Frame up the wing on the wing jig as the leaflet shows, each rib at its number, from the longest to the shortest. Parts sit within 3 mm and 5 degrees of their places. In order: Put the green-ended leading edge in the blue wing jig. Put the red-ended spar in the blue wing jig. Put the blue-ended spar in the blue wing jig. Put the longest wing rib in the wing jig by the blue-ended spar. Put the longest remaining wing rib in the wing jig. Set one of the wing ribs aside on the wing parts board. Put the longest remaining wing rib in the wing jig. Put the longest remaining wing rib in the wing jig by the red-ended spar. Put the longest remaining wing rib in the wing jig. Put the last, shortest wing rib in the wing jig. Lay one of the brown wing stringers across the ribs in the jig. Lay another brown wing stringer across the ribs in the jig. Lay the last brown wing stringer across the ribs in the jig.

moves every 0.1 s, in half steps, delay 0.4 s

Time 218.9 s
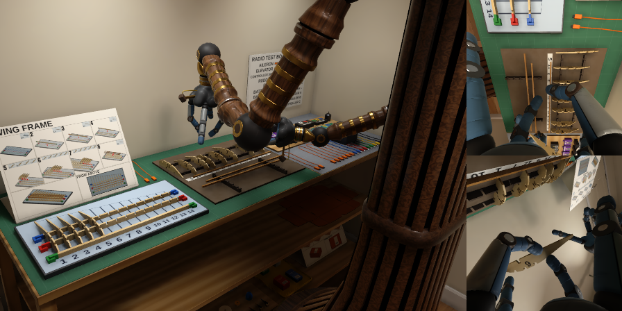C524 R523635640401496512500405470017t500482663i632500669m501518663r378500675e684588622 L484626607500600499400500506016t500517679i646500657m500482679r355500659e513589516

L581468591
L579470587
L571474579
L558484567
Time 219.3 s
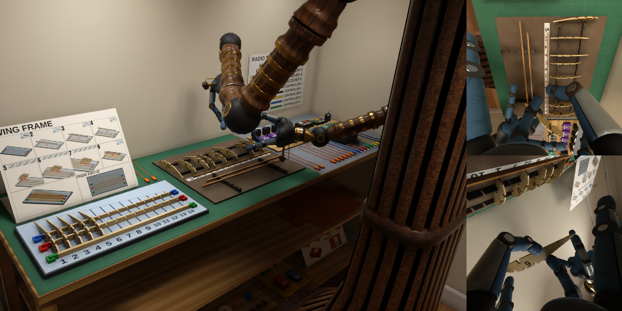C524 R523635640401496512500404470017t500482663i632500669m501518663r378500675e684588622 L502619628500600499400500506016t500517679i646500657m500482679r355500659e509582533

L539502545
L519518522
L508520507
L500514498
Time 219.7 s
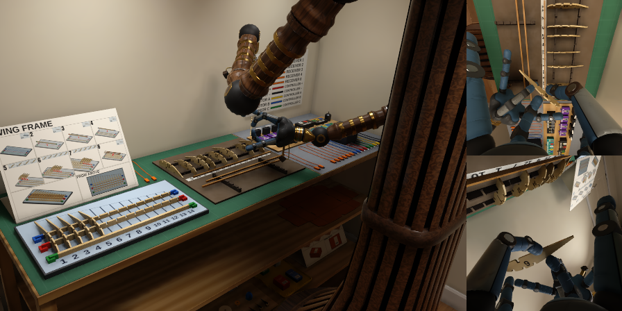C524 R523635640401496512500404470016t500482663i632500669m500518663r378500675e684588622 L519613647500600499400500506016t500517679i646500657m500482679r355500659e510575550

hold
hold
hold
L500500498
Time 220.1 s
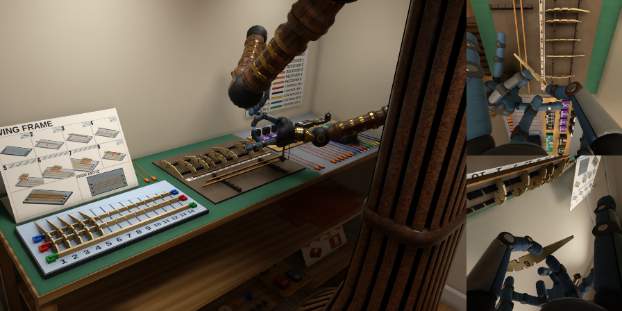C524 R523635640401496512500404470016t500482663i632500669m500518663r378500675e684588622 L523616652500600499400500506016t500517679i646500657m500482679r355500659e512574552

hold
R499498494
hold
R499498496
hold
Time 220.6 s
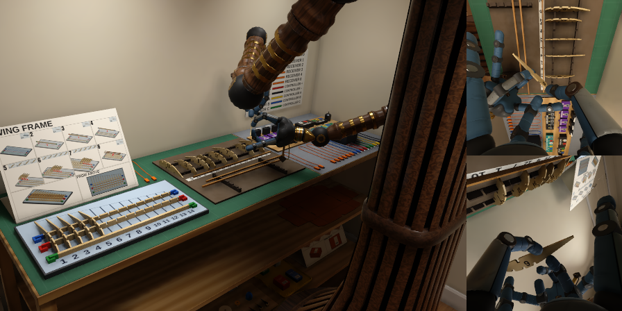C524 R523635640401496512500404470016t500482663i632500669m500518663r378500675e684588622 L523617652501600500400501506016t500517679i646500657m500482679r355500659e512574552

hold
L501506496
L501514496
L501522496
L503526495
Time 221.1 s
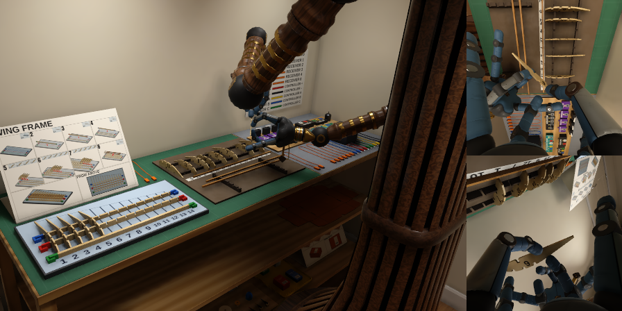C524 R523635640401496512500404470016t500482663i632500669m500518663r378500675e684588622 L523617652501600500400501506016t500517679i646500657m500482679r355500659e512575552

L503526495
L501520496
L502518498
L502518498
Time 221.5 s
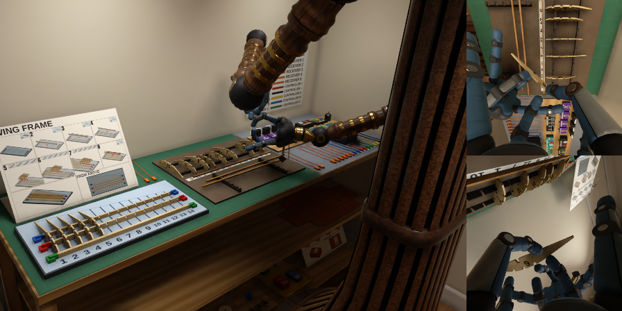C524 R523635640401496512500404470016t500482663i632500669m500518663r378500675e684588622 L523621652501600500400501506016t500517679i646500657m500482679r355500659e513576551

L499514496
L499510496
hold
hold
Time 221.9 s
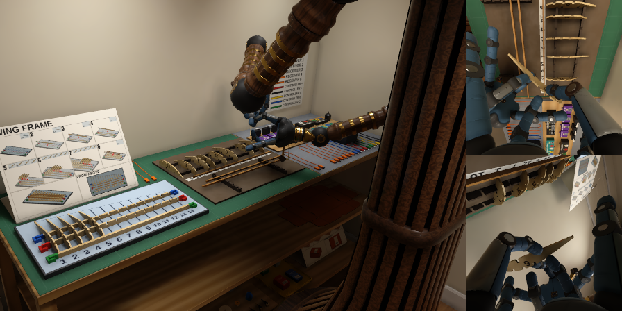C524 R523635640401496512500404470016t500482663i632500669m500518663r378500675e684588622 L524626651501600500400501506016t500517679i646500657m500482679r355500659e514577550

hold
L500498498
hold
hold
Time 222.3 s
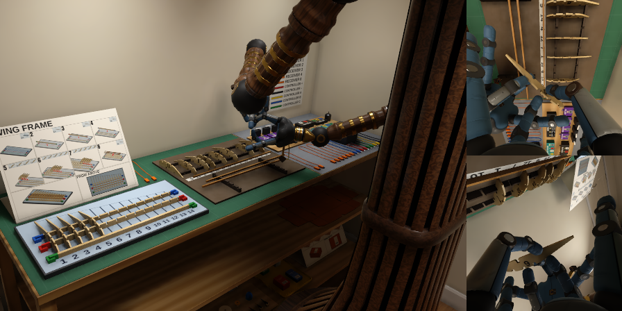C524 R523635640401496512500404470016t500482663i632500669m500518663r378500675e684588622 L524628651501600500400501506016t500517679i646500657m500482679r355500659e514578549

L499496496
hold
L500498498
hold
Lt500497500m500503500
Lt500495500m500505500
Lt500495500m500506500
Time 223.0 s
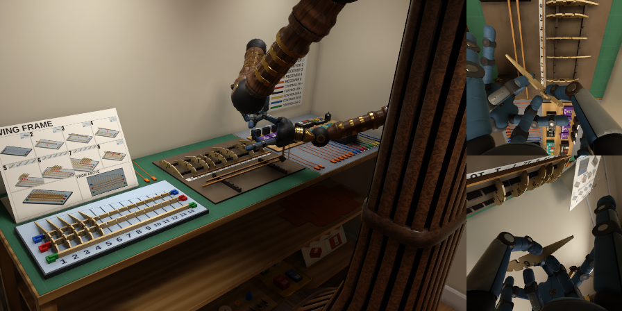C524 R523635640401496512500404470016t500482663i632500669m500518663r378500675e684588622 L523628651501600500400501506016t500517679i646500657m500482679r355500659e514577549

Lt500495500m500506500
Lt500495500m500506500
Lt500495500m500506499
Lt500499499m500503498
Lt500488492i497500502m500519487r501500500
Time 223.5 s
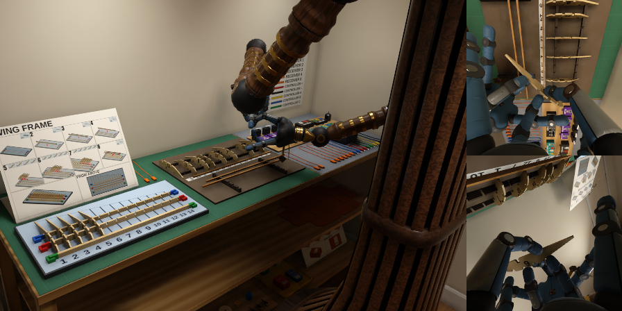C524 R523635640401496512500404470016t500482663i632500669m500518663r378500675e684588622 L523628652501600500400501506006t500513679i646500657m500486679r355500659e514577549

Rm502494496 Lt500477483i494500505m500535473r504500503
Lt500470476i492500506m500543462r507500506
Li492500506r507500505
Li492500506r506500504
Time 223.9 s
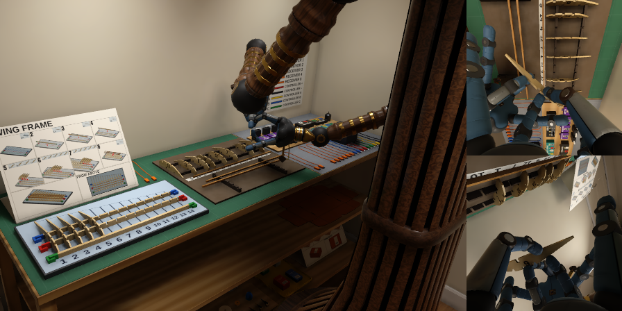C524 R523635640401496512500404470016t500482663i632500669m500518663r378500675e684588622 L523628652501600500400501506001t500510679i646500657m500490680r355500659e514577549

Lt500472478i492500506r505500504
Li492500505r508500505
Li492500505
Li492500505r505500503
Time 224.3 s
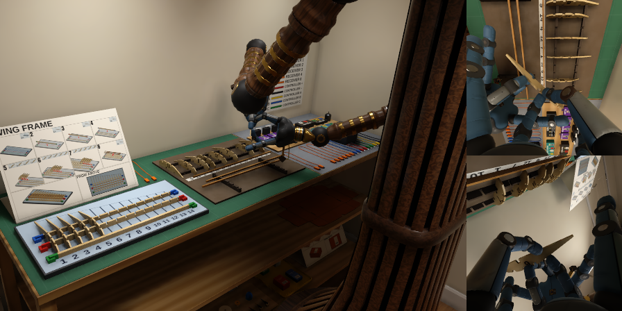C524 R523635640401496512500404470017t500482663i632500669m500518663r378500675e684588622 L523628651501600500400501506000t500508677i637500664m500491678r366500667e514577549

Li492500505r504500502
Rt500503498m500496497 Li491500505r504500502
Rt500501499m500499499
Rt500499500m500501500 Li495500502r504500502
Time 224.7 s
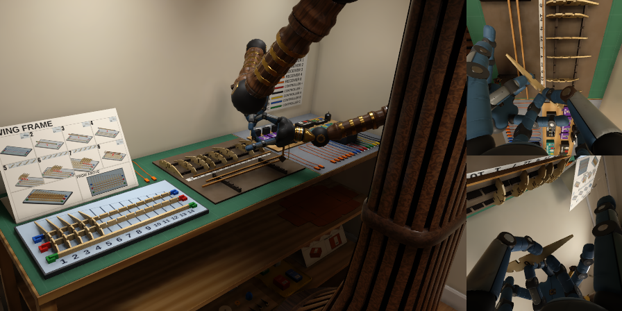C524 R523635640401496512500404470017t500482663i632500669m500518663r378500675e684588622 L523628651501600500400501506000t500508677i628500671m500491678r374500672e514577549

Rt500498500
Rt500497500m500502500 Li497500501r504500502
Rt500497500m500503500
Rt500494500i503500498m500506500r496500498
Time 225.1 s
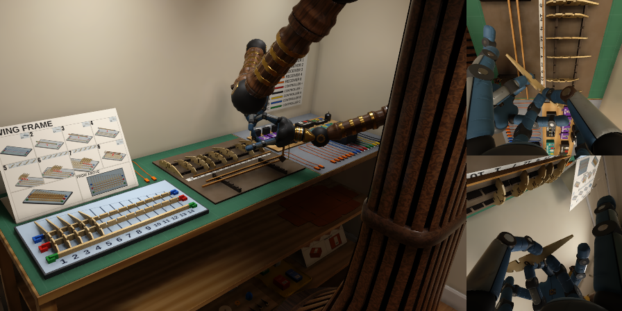C524 R523635640401496512500404470017t500482663i632500669m500518663r378500675e684588622 L523628651501600500400501506000t500508677i619500676m500491678r377500674e514577549

Rt500492500i507500494m500508500r486500491
Ri510500492r484500490
Ri509500492r485500489
Ri509500492r488500491
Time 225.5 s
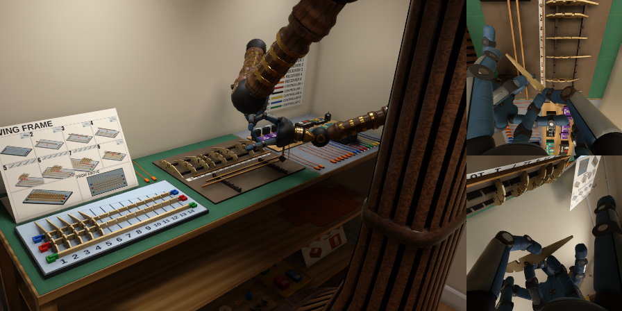C524 R523635640401496512500404470022t500479663i632500669m500521663r378500675e684588622 L523628652501600500400501506000t500508677i616500677m500491678r381500676e514577549

Ri509500492r492500493
Ri508500494r494500495
Ri507500494
Rr496500496
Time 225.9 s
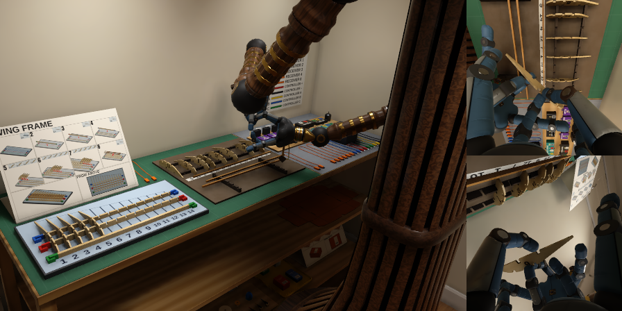C524 R523635640401496512500404470037t500472663i637500665m500528663r362500664e684588622 L523628652501600500400501506000t500508677i616500677m500491678r382500676e514577549

Ri503500497r497500497
hold
Ri501500499r496500497
hold
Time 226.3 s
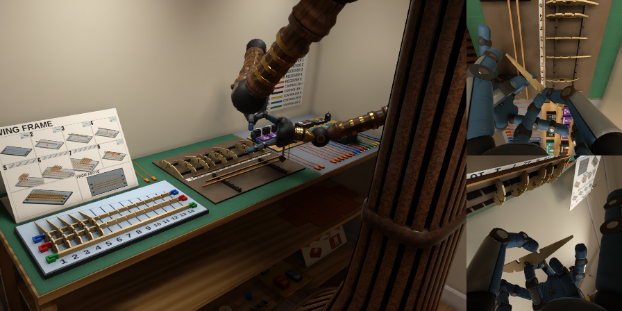C524 R523635640401496512500404470037t500471663i644500659m500528663r356500660e684588622 L523628652501600500400501506000t500508677i616500677m500491678r382500676e514577549

Rr498500498
hold
hold
L485498499
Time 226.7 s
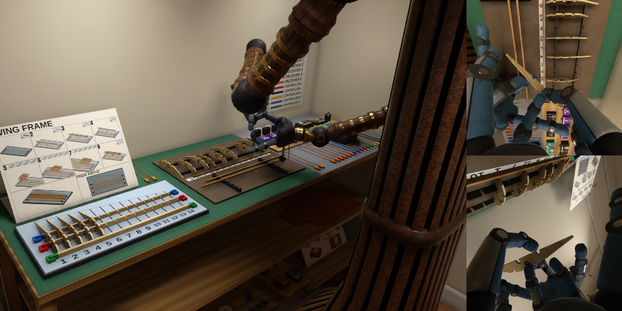C524 R523635640401496512500404470037t500471663i646500657m500528663r355500659e684588622 L523628652501600500400501506000t500508677i616500677m500491678r382500676e514577549

L469498501
L449496501
L430496497
L410498475500498500500
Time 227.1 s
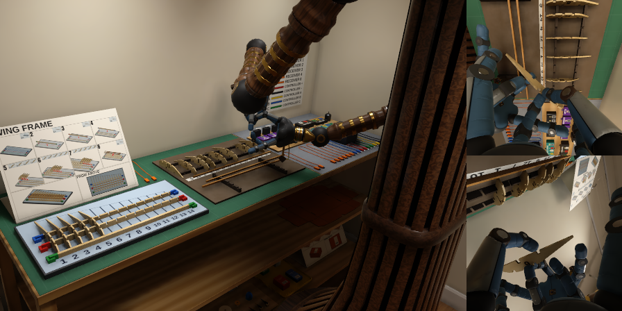C524 R523635640401496512500404470037t500471663i646500657m500528663r354500658e684588622 L522628652500600500400500506000t500508677i616500677m500491678r382500676e514577549

L402500448500492500500
R499498496 L413504423500474500500
L429506409500456502500
L441506411500446502500
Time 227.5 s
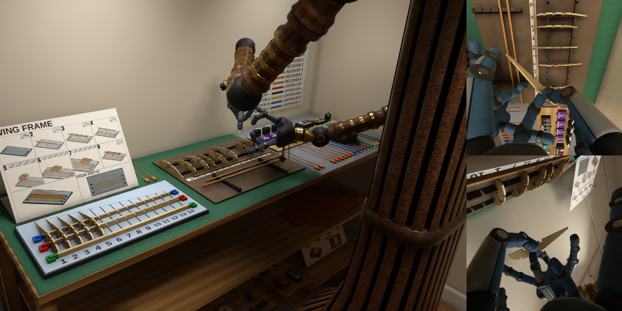C524 R523635640401496512500404470037t500471663i646500657m500528663r354500658e684588622 L507628650501600500400501506000t500508677i615500677m500491678r382500676e509575547

L449506419500444500500
L455508428498444500500
L458508431498444500500
L459506435498444500500
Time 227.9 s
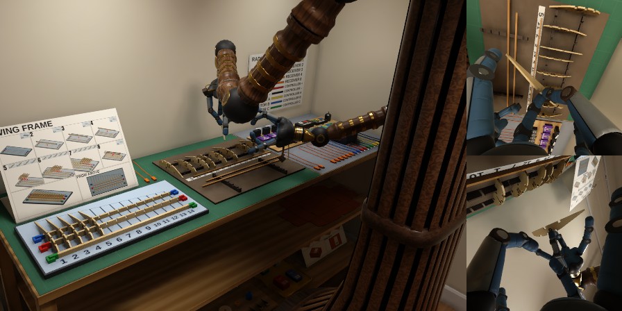C524 R522635639401496512500404470037t500471663i646500657m500528663r354500658e684588622 L490629633501600501403501477000t500508677i615500677m500491678r382500676e509583532

L460504439498444500500
L462504441498444500500
L465504442498446500500
L465504444498446500500
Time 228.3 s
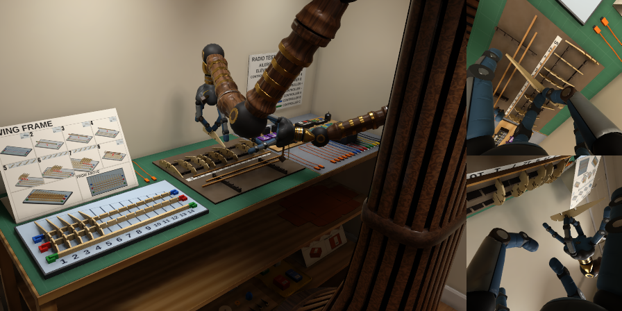C524 R522635640401496512500404470037t500471663i646500657m500528663r354500658e684588622 L481631618501600501421501438000t500508677i615500677m500491678r382500676e515589523

L466504446498446500500
L466504446498446500500
L466504446498446502500
L468502448500446502500
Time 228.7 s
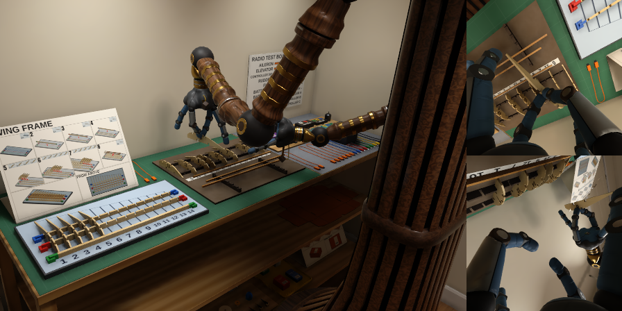C524 R522635639401496512500404470037t500471663i646500657m500528663r354500658e684588622 L472632605501600501454501411000t500508677i615500677m500491678r382500676e520592518

L468502448500444500500
L468504448500444500500
L468504450498446500500
L468504450498446500500
